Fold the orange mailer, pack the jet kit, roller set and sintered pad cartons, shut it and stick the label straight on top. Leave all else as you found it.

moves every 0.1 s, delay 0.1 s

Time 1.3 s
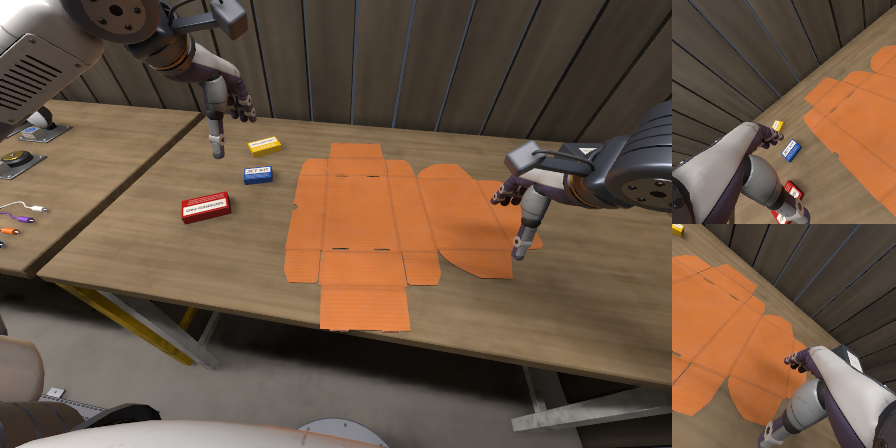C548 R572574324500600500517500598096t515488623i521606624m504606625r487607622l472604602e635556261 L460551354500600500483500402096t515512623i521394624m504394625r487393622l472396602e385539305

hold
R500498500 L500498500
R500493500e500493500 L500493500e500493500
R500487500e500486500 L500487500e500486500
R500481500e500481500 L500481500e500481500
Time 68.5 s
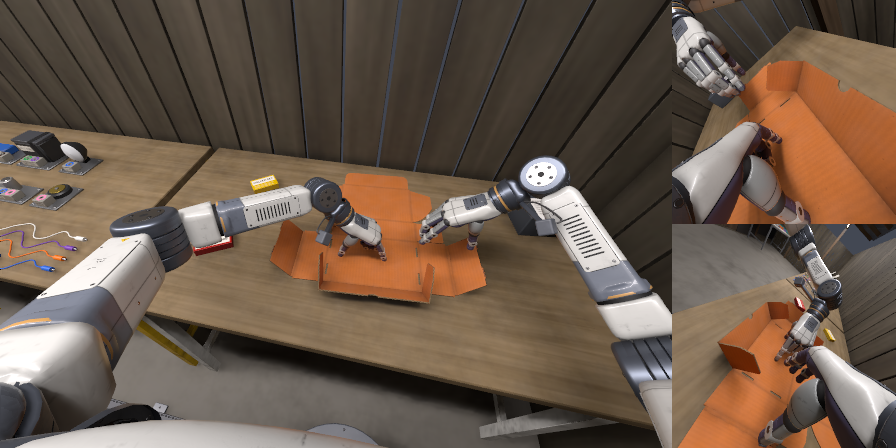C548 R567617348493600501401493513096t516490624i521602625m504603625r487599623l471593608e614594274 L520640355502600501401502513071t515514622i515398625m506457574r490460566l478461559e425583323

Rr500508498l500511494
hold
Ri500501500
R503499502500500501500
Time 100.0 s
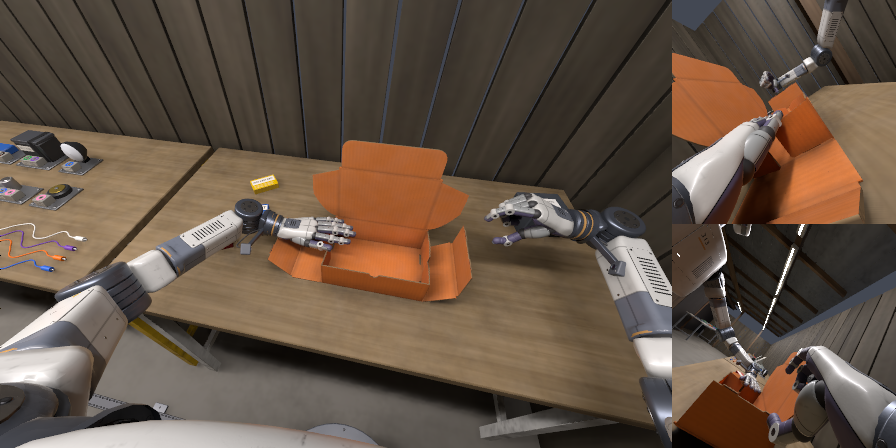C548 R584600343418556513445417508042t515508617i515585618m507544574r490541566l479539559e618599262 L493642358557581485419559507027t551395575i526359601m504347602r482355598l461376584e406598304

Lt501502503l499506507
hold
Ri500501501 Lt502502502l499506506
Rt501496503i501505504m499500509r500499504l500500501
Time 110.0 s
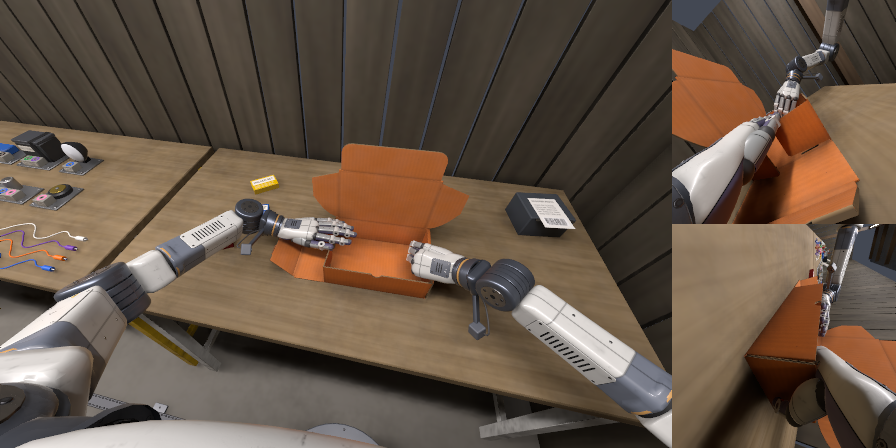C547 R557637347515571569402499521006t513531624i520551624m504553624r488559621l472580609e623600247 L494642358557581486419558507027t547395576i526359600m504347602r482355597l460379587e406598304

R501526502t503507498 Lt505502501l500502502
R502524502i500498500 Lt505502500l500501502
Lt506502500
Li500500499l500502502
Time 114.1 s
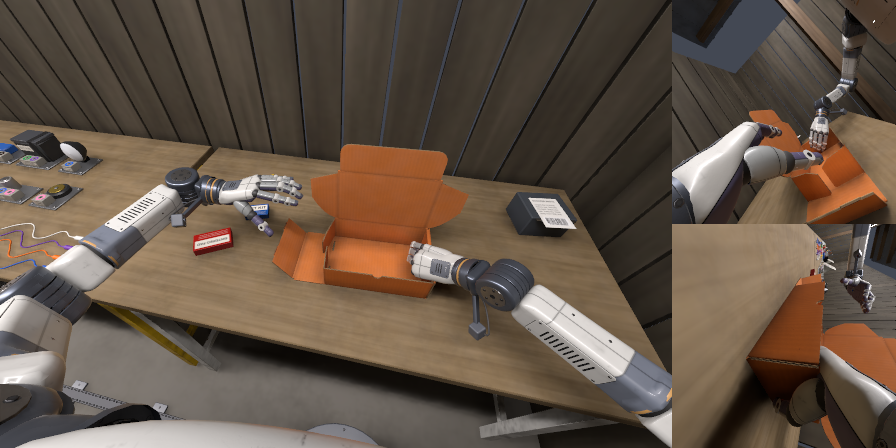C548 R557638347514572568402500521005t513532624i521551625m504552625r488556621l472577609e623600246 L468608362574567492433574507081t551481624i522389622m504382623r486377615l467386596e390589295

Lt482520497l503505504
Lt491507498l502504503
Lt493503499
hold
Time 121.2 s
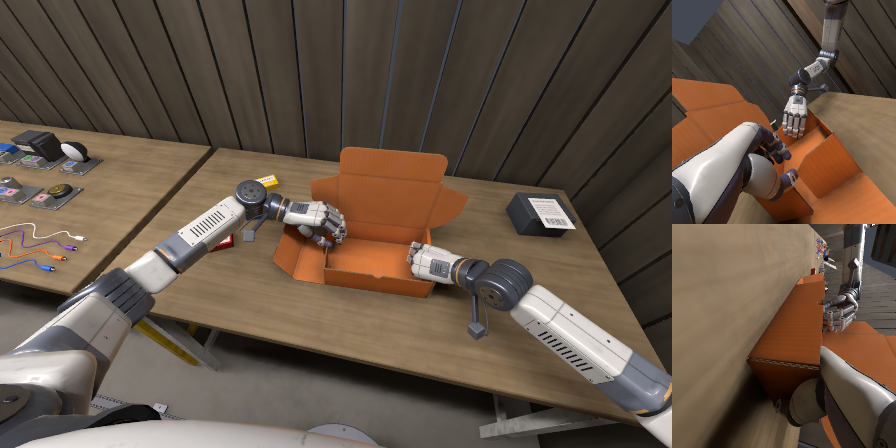C547 R557638347515572568402500522005t512532624i521551625m504552625r488555621l473576609e623600247 L500627357551586492416552514013t520464623i521437625m504434625r487433622l472429610e407599304

L503518503502500518500t495502502i500505500m500505500r500505500l501505500
L504519503502500518500t495503502i500505500m499505500r500506500l501506500
L504520503502500518500t494505503i500506500m499505500r500506500l500506500
L503520504502500517500t494506503i500506500m500505500r500506500l500506500
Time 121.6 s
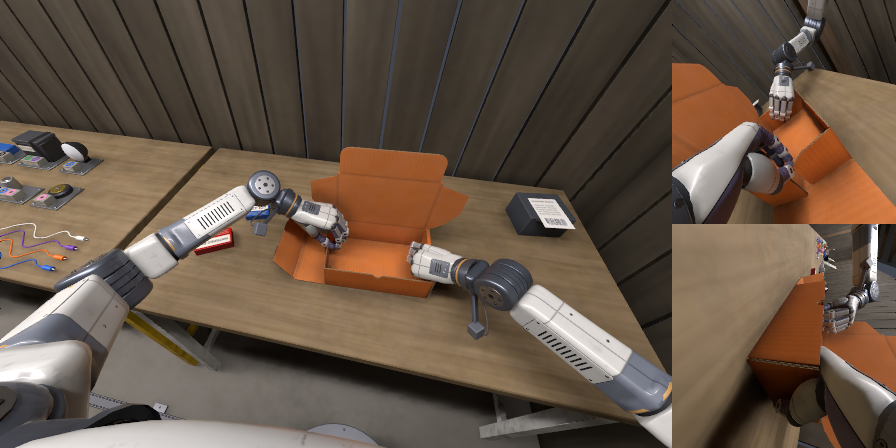C547 R557638348515572568402500522005t512532624i521551625m504552625r488555621l473576609e623600247 L500630357526596497405527516000t522454621i521442626m504440625r487440622l473436610e408593310

L503522504502500516500t493506504i500507500m500505500r500506500l500506500
L503522504501501516500t493505503i500507499m500505500r500506500l500506500e511491512
L503518503501501514500t494501502m500505500r500506500l500506500
L501502501508500508500t499494498i499507498m500502499l500506500
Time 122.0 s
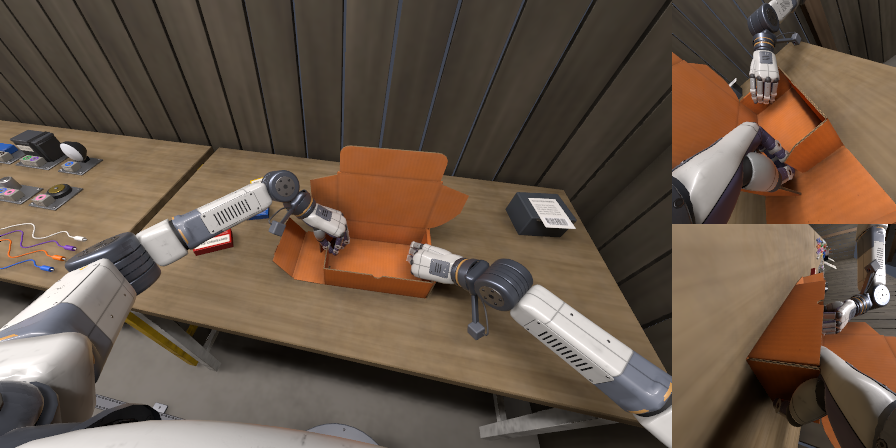C548 R557638346515572568402500521005t512532624i521551625m504552625r488555621l473576609e623600245 L500636357503600500401503516000t516459625i521448626m504446626r487447622l472443610e412588313

L500500498514500501500t501481492i499512495m501505497
Rt501517495i499491496r500499500 L499500499517500497500t502477490i498514494m501505497
L499500500517500497500t502487495i499509496m500502499
L499500499517500497500t501498499i500504498m500499500
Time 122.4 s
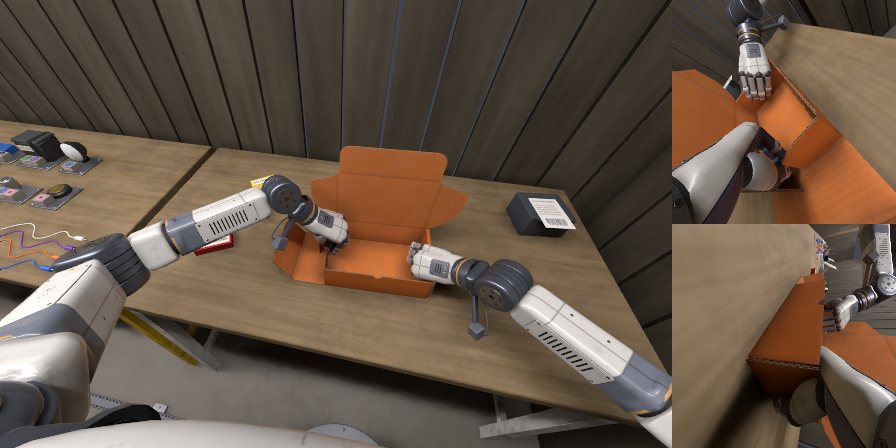C548 R557638347515572568402500521005t512532624i521551625m504552625r488555621l473576609e623600246 L499636358504597523401500516000t514454623i520447626m504448624r487449622l472447610e406588310

L500500499517500497500t501500500i501504499m500499501
L499501499517500497500t501500499
L499501500517500497500
L500501499517500497500
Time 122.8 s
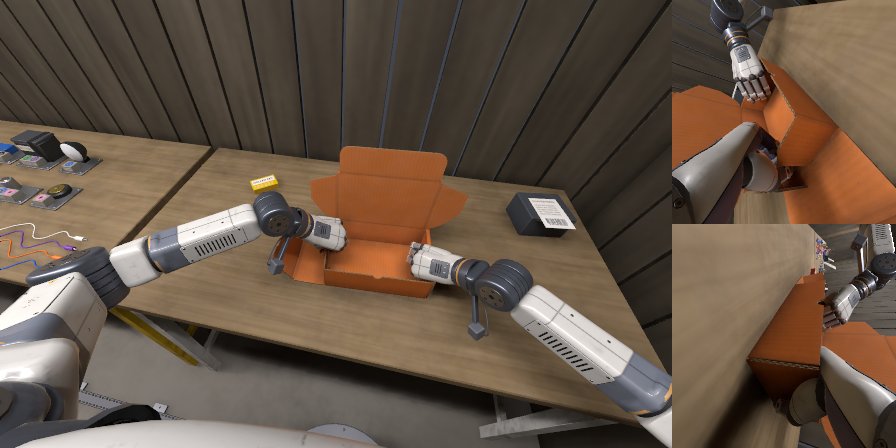C548 R557638347515572568402500521005t512532624i521551625m504552625r488554621l473576609e623600246 L499635358508588548401500516000t514457623i522448626m504447625r487449622l472447610e400590304

L500502499517500498500
L500502500517500498500
L499502501516500497500
L499501500509500498500
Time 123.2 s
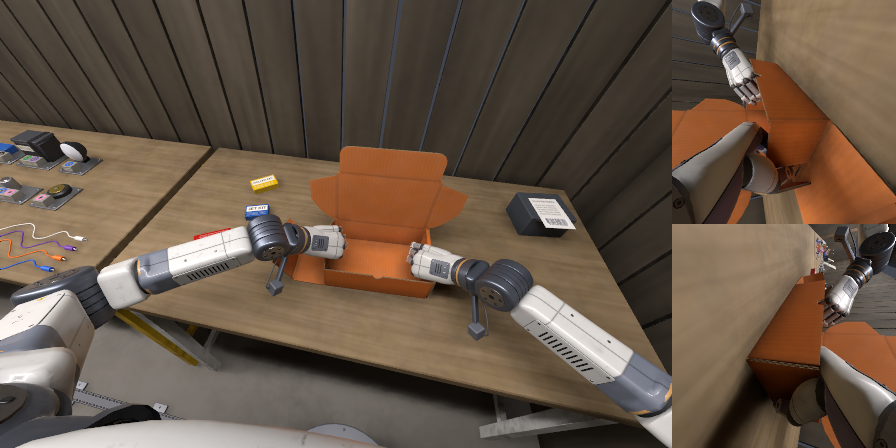C548 R557638347515572568402500521005t512532624i521551625m504552625r488554621l473576609e623600246 L499635358511572568401500516000t514458623i522448626m504447625r487449622l472447610e396595297

L500501500503500500500
hold
hold
hold
L501495499
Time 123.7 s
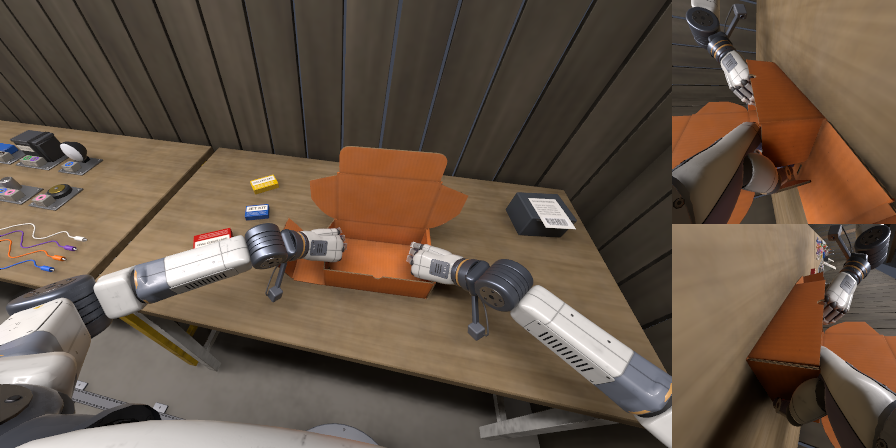C548 R557638347515572568402500521005t512532624i521551625m504552625r488554621l473576609e623600246 L499635358511570570401500516000t514458623i522448626m504447625r487449622l472447610e396595296

L500490497
L500492498
hold
hold
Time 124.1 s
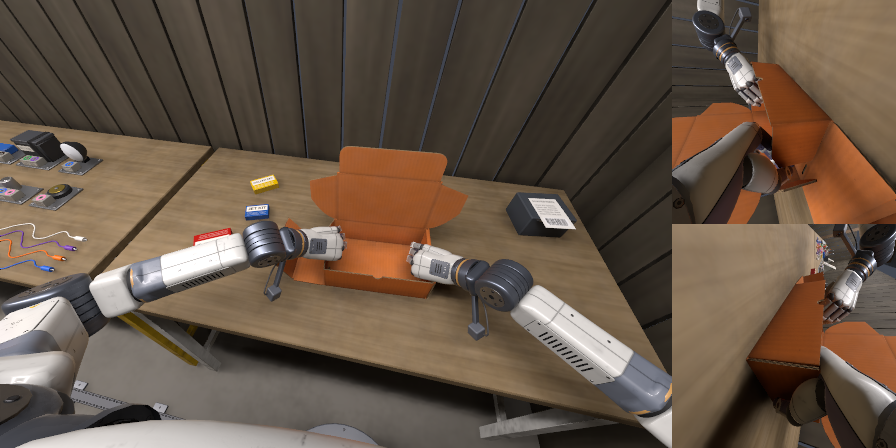C548 R557638347515572568402500521005t512532624i521551625m504552625r488554621l473576609e623600246 L498632357511570570401500516000t514458623i522448626m504447625r487449622l472447610e395595296

hold
L502500501492501499500t500502501i500498501m499496501r500495501l499496501
L503498502485502498500t500523504i501482503m499480504r499476504l495480502
L502497503482503497500t499547502i502455501m499458503r498453502l497461498
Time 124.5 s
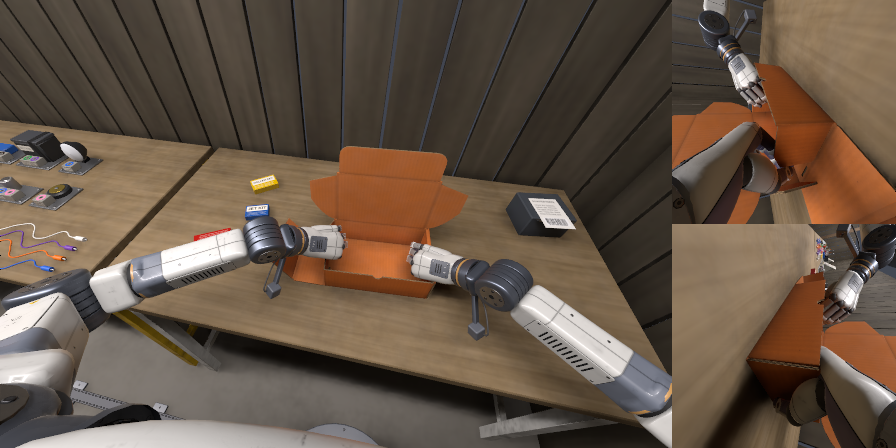C548 R557638347515572568402500521005t512532624i521551625m504552625r488554621l473576609e623600246 L499632357513577562402503517004t514462625i522445627m504441627r487442624l470441611e395591300

L502498502482503497500t501548499i500452498m500458500r500452498l500459494
L503497502482502498500t501537495i499465496r501467496
L503498502482502498500t502523493i498483495m501483496l502484493
L503498502481502497500t501512496i499493498l502492496
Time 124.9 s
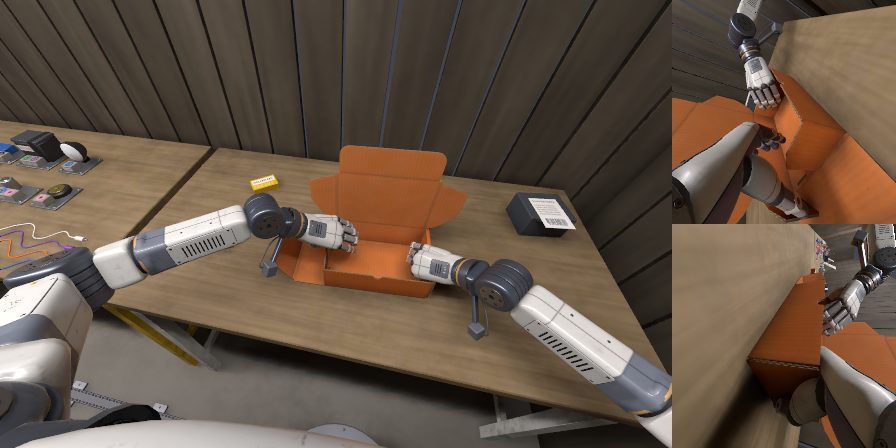C548 R557638347515572568402500521005t512532624i521551625m504552625r488554621l473576609e623600246 L500631356518590539402512519096t515512623i522398625m504399627r487394622l470400605e397587305

L504498502481502497500t500502499
L504498502482502497500t499497502
L504498502482502497500
L503499502482502498500t500497501
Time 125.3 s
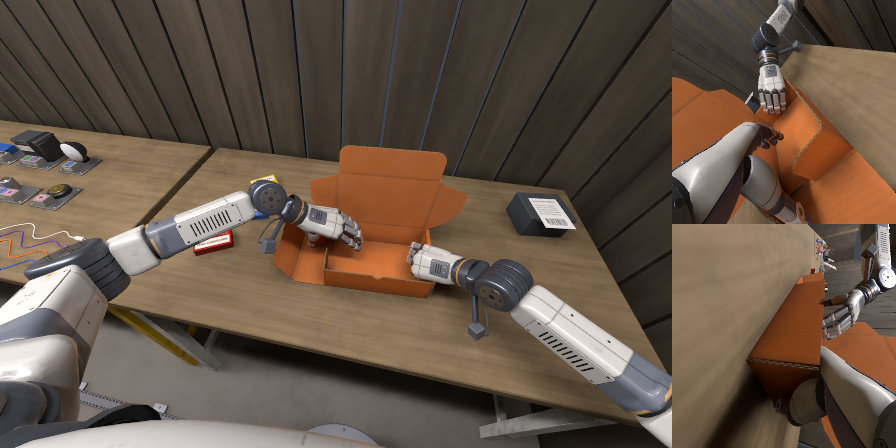C548 R557638347515572568402500521005t512532624i521551625m504552625r488554621l473576609e623600246 L501630356523596512404521517096t515514622i521394624m504394625r487394622l472395602e403587309

L503498503483502497500r500500499
L501496502488502491500
L499494501494501485500e497509492
L498493501497500483500
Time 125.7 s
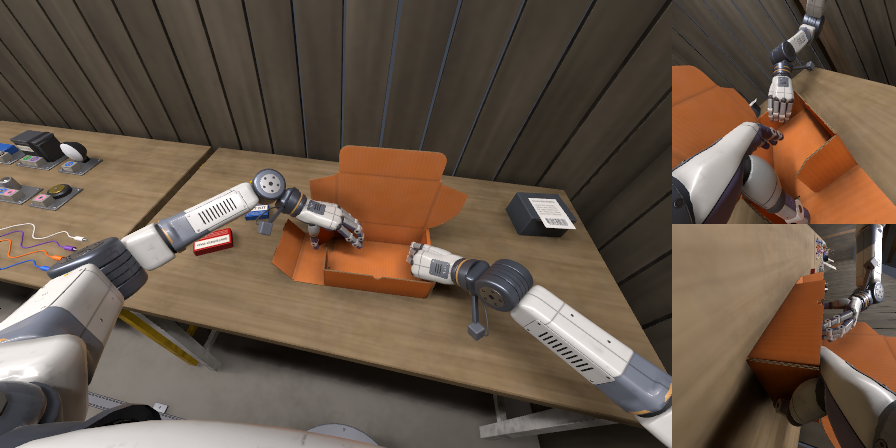C548 R557638347515572568402500521005t512532624i521551625m504552625r488554621l473576609e623600246 L502628355536593494408537515096t515512623i521394624m504394625r487394621l472395602e405590309

L498493502498500483500
L498494502497500483500
L498494502497500483500
L498494502497500484500
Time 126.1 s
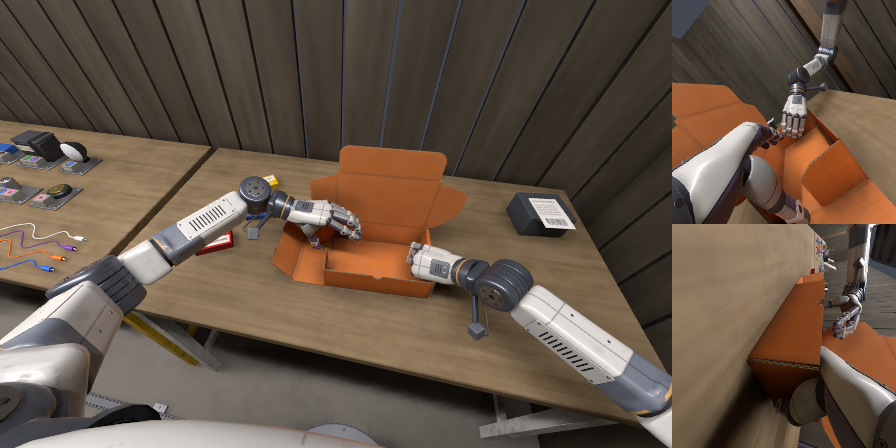C548 R557638347515572568402500521005t512532624i521551625m504552625r488554621l473576609e623600246 L502624355559580491421560513096t515512623i521394624m504394625r487394621l472395602e405597303

L497495501497500485500
L497495502497500485500
L497495502498500485500
L497495502498500485500
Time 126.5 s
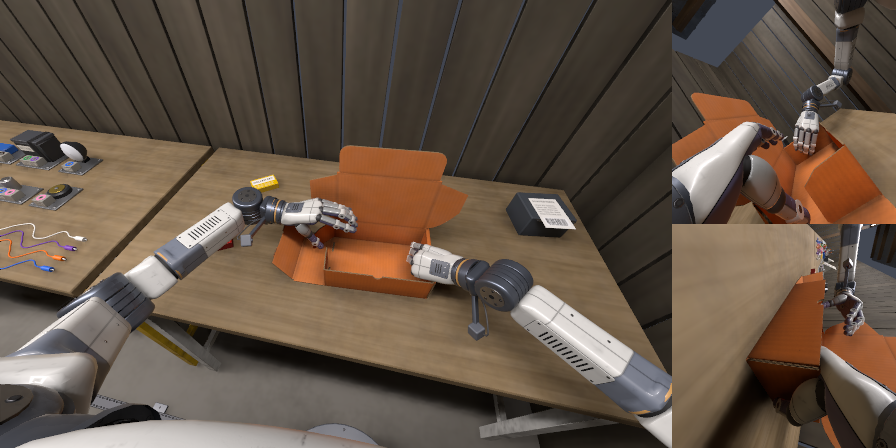C548 R557638347515572568402500521005t512532624i521551625m504552625r488554621l473576609e623600246 L501620356576564488437577511096t515512623i521394624m504394625r487394621l472395602e408603299

L496496501497500486500e506510494
L489497502498500490500
L482499504499500495500e499504495
L479503505e500504495
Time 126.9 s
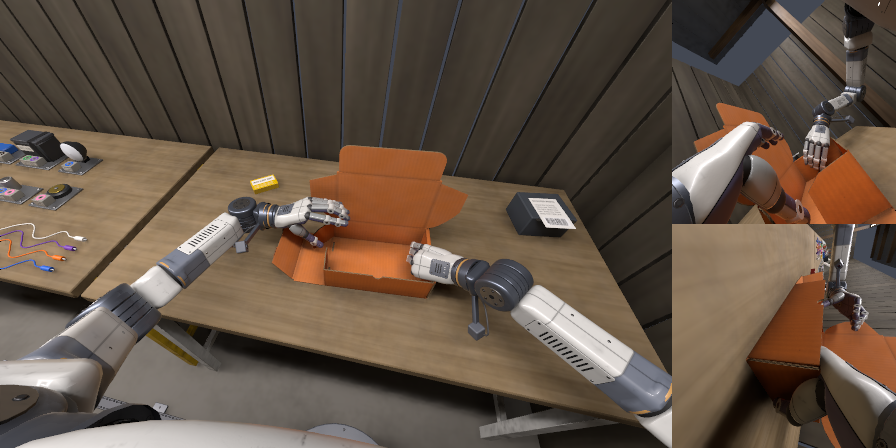C548 R557638347515572568402500521005t512532624i521551625m504552625r488554621l473576609e623600246 L496618356585551487450586509096t515512623i521394624m504394625r487394621l472395602e409606297

L480507505
L482510505500500501500
L484512504500500502500
L490508502500500502500
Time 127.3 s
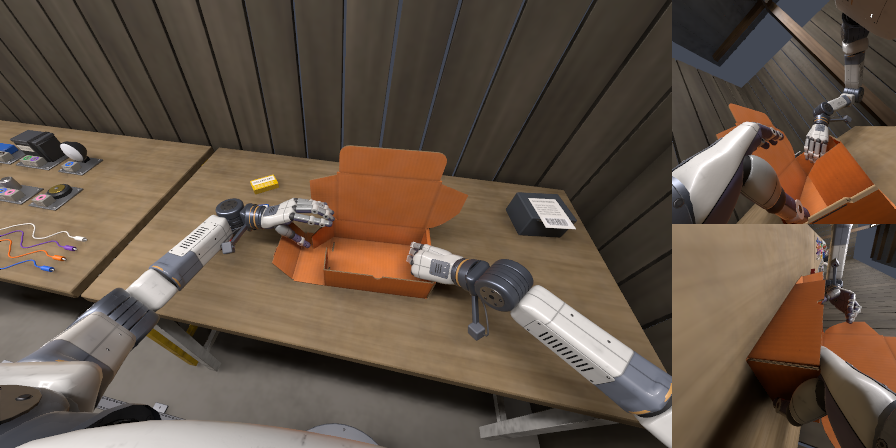C548 R557638347515572568402500521005t512532624i521551625m504552625r488554621l473576609e623600246 L488622358584552487449585509096t515512623i521394624m504394625r487394621l472395602e408607296

hold
hold
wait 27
L502500501
Rt502517494i499492496r500499500 L506493499499499498500
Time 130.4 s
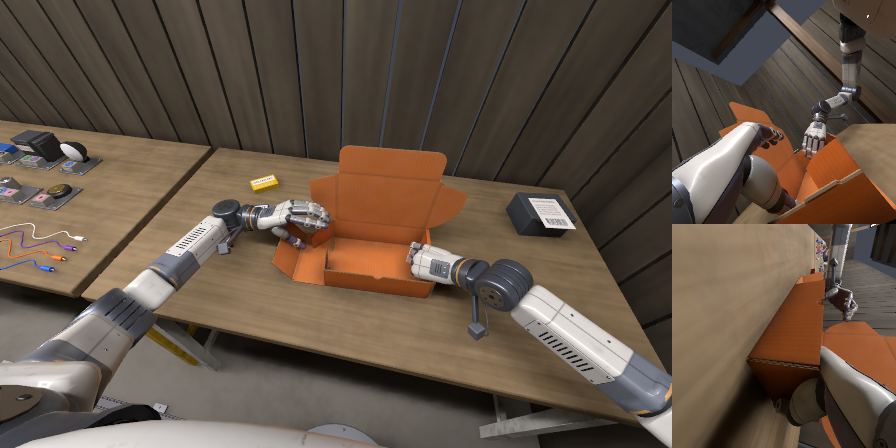C548 R557638347515572568402500521005t512532624i521551625m504552625r488554621l473576609e623600246 L487622358584553487448585509096t515512623i521394624m504394625r487394621l472395602e408607296

L512485496499499496500
L517483496499499493500
L520484497499499491500
L522488498499500491500e519514496
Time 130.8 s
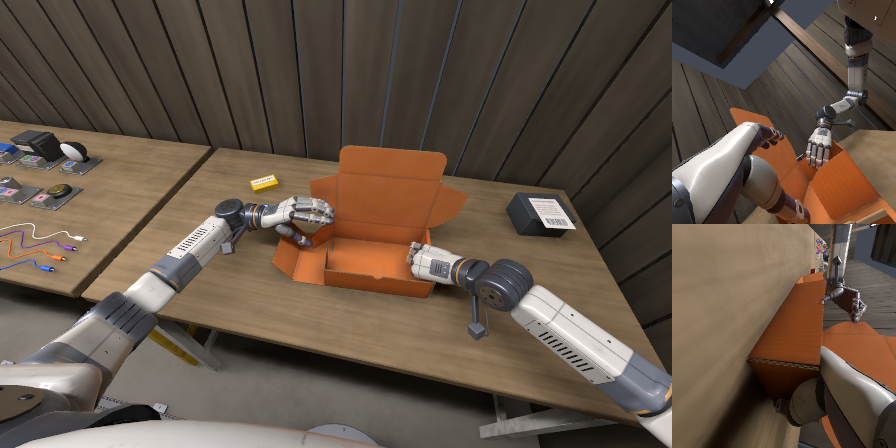C548 R557638347515572568402500521005t512532624i520551625m504552625r488554621l473576609e623600246 L493616356588546487455589507096t515512623i521394624m504394625r487394621l472395602e410609294

L522491498499500492500e521514497
L514496499
hold
hold
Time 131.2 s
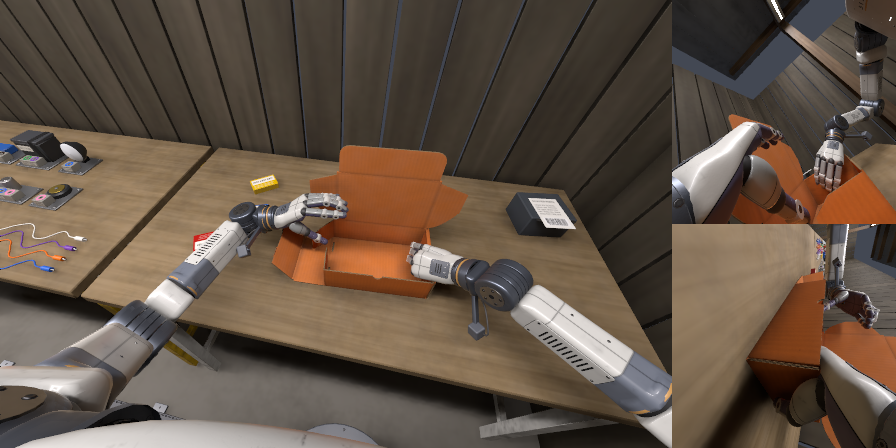C548 R557638347515572568402500521005t512532624i520551625m504553625r488554621l473576609e623600246 L500612355592538487463593506096t515512623i521394624m504394625r487394621l472395602e415613293

hold
hold
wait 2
L499505502t500484501i500510501m500511500r500512500l501508504
L497508502t500483501i500512501m500512500r500513500l501509505
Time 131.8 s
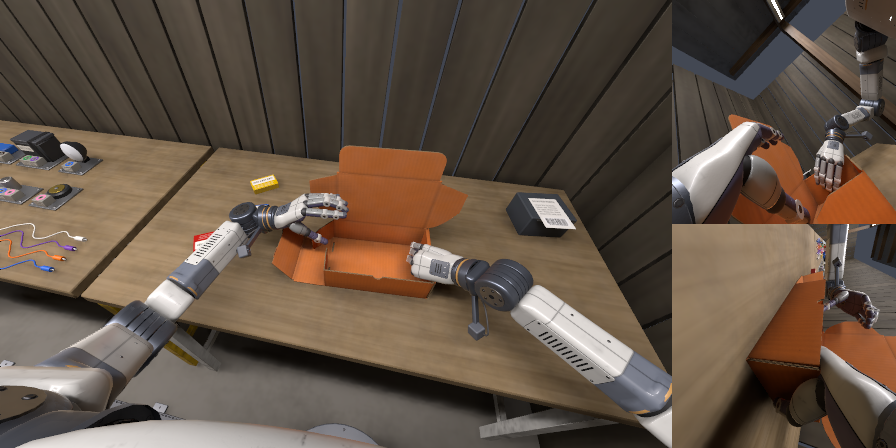C548 R557638347515572568402500521005t512532624i520551625m504553625r488554621l473576609e623600246 L499613355592538487463593506096t515509624i521397625m504396625r487396621l472397603e415613293

L497509502t500485501i500514500m500512500r500513500
L498507501i500510500m500511500l500508503
L499505501t500497500i500505500m500505500r500506500l500504502
L499503501i500503500m500505500r500505500l500505502
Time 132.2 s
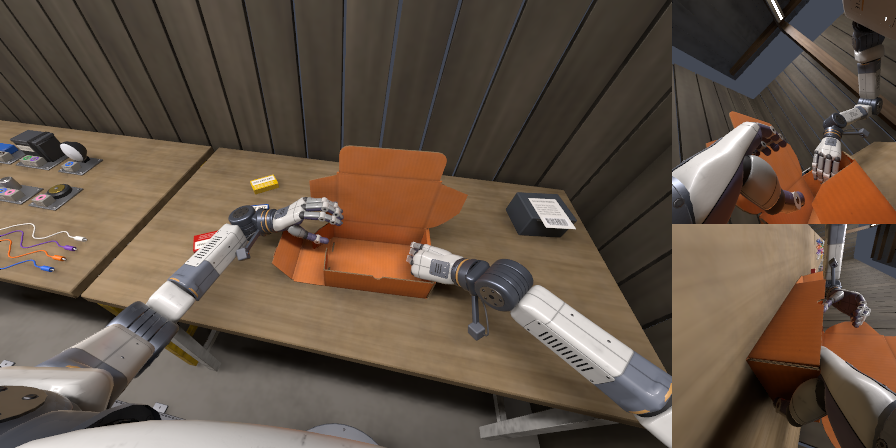C548 R557638347515572568402500521005t512532624i520551625m504553625r488554621l473576609e623600246 L498615355592538487463593506069t515494624i521411625m504410625r487409621l473409608e416613293

Lt500495500i500502500m500499500
Lt500491500i500504500m500501500
L501501501t499500500i500501500m500502500
Ri500492497m501496498r500499499
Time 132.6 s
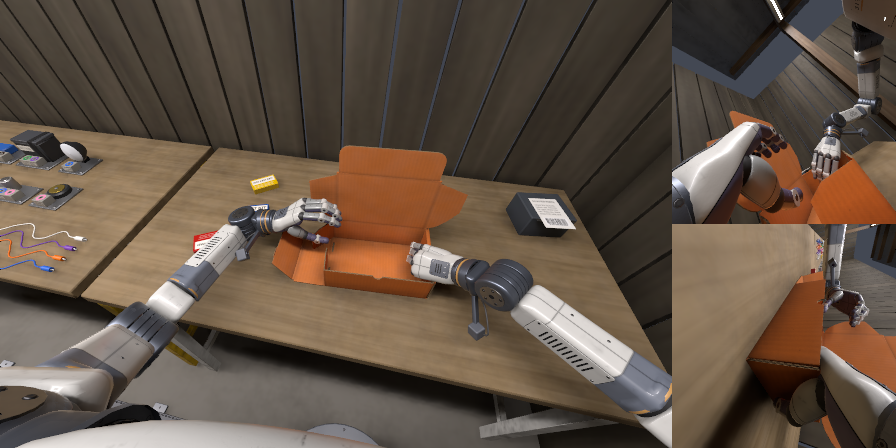C548 R557638347515572568402500521005t512532624i520551625m504553625r488554621l473576609e623600246 L498616355592538487463593506059t515488624i521415625m504412625r487413621l473411609e416613293

Lt500496500i500505500m500505500r500505500l500503500
L501503501500500502500t500496500m500505500
L501504502500500504500i500505500m500505500r500505500l500503500
L501505502501500507500t500496500i500505500m500505500r500505500l500503500
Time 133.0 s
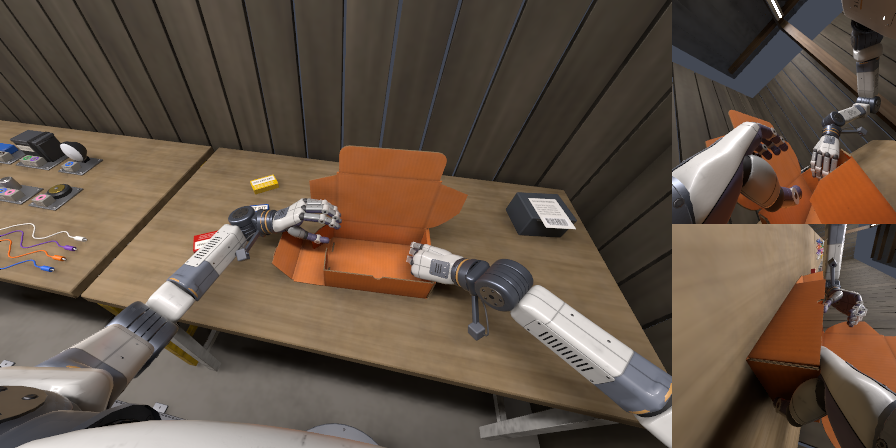C548 R557638347515572568402500521005t512532624i520551625m505552625r488554621l473576609e623600246 L498617355591540487461592506054t515487624i521419625m504417625r487417621l473414610e415613293

L502505502501500510500i500505500m500505500r500505500l500504500
L503506502502500513500t500496500i500505500m500505500r500505500
L504508501502500516500t500496500i500505500m500505500r500505500l500503500
L505511501502500517500i500505500m500505500r500505500l500503500
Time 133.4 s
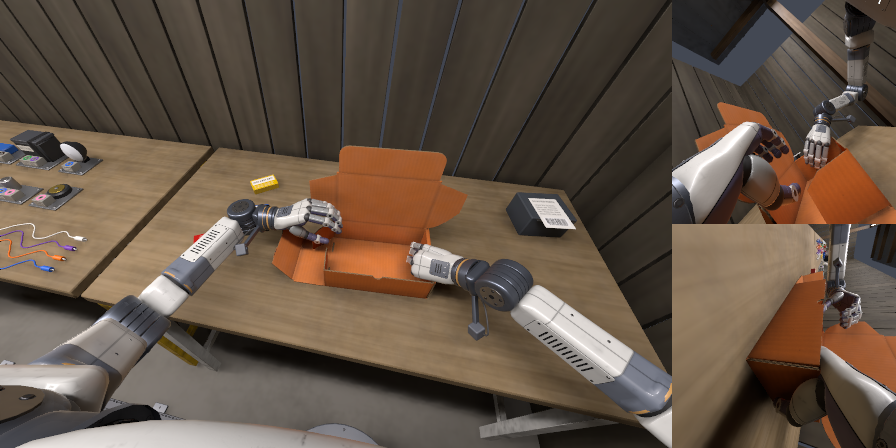C548 R557638347515572568402500521005t512532624i520551625m505552625r488554621l473576609e623600246 L499620355581557488444582509043t515482624i521425625m504424625r487424621l473419610e411609295

L505512501502500518500t500496500i500505500m500505500r500505500l500503500
L504512502503500518500t500496500i500505500m500505500r500505500l500503500e489484511
L503512502503500518500t500496500i500505500m500505500r500505500l500503500
L503513502502500518500t500496500i500505500m500505500r500505500l500503500
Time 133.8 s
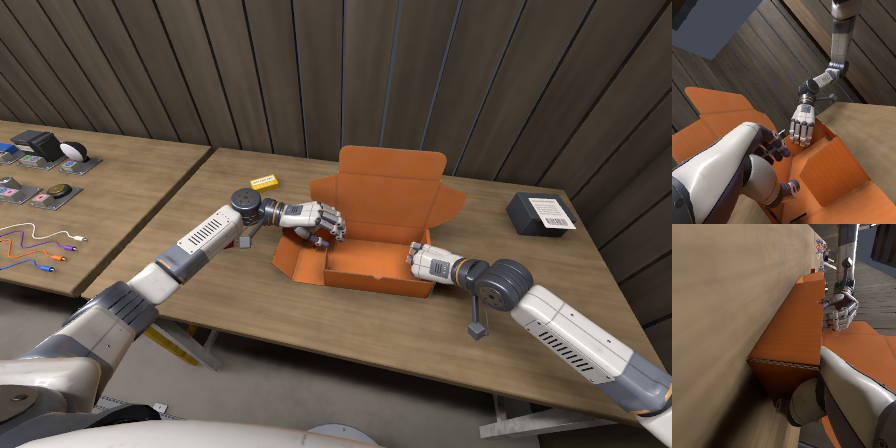C548 R557638347515572568402500521005t512532624i520551625m505552625r488554621l473576609e623600246 L499626356563577491424563512032t515478624i521432625m504430625r487430621l473423610e407603299

L504513501502500518500t500496500i500505500m500505500r500505500l500503500
L503512501503500518500t500496500i500505500m500505500r500505500l500503500
Rr500500501 L503510501503500518500t500495500i500505500m500505500r500505500l500503500
L503509501503500519500t500495500i500505500m500505500r500505500l500504500
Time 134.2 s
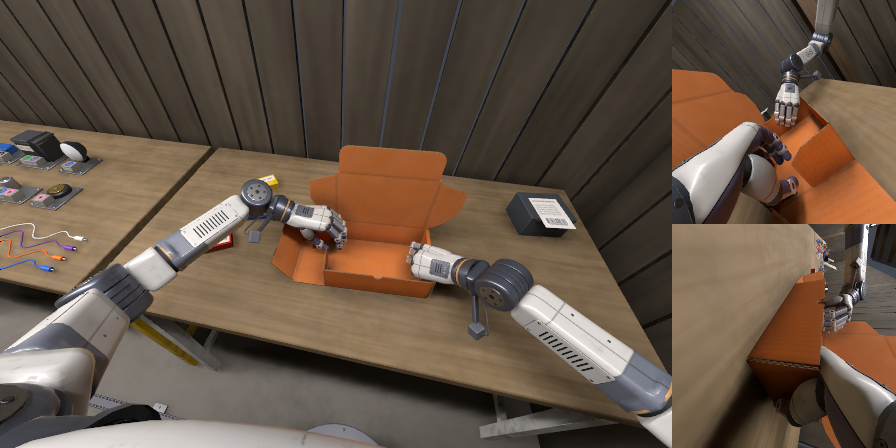C548 R557638347515572568402500521005t512532624i520551625m505552625r488554621l473576609e623600246 L500631356540592494409540514021t515473625i521438625m504436625r487436621l473427610e407597304

L503509501503500518500t500495500i500505500m500505500r500505500l500504500
Rr500498499 L503508501502500517500t500495500i500505500m500505500r500505500l500504500
L503507501502500516500t500495500i500505500m499505500r500505500l500505500
L503505501502500516500t500495500i500506500m499505500r500505500l500505500
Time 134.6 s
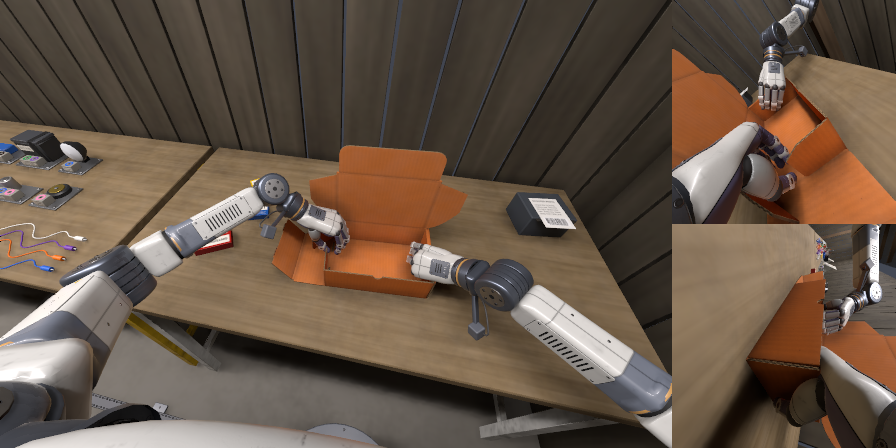C548 R557638347515572568402500521005t512532624i520551625m505552625r487554621l473576609e623600246 L500635356514599498402515515009t515467625i521444626m504442625r487442622l473432610e410592310

L502504501503500515500t500495500i500506500m500505500r500505500l500506500
L501502501509499508500t499495500m500506500r500505500l500506500e497491504
L500501500514499501500t499495500r500504500l500506500
L499500498516500498500t500495500l500506500
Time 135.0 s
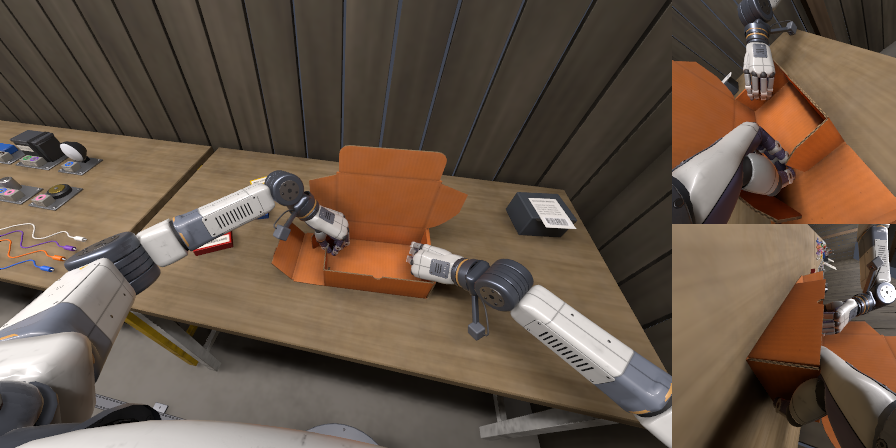C548 R557638347515572568402500521005t512532624i520551625m505552625r487554621l473576609e623600246 L499636357502599511401500514000t515462625i521449626m504449626r487448622l472439610e409589312

L499501498517501498500t500496499i500502499l500508500
L499501499517500498500t501487495i499507497m501504498
L499501499517500497500t503478491i499512495m501506497
L499500500517500497500t502482492i499511495m501505497
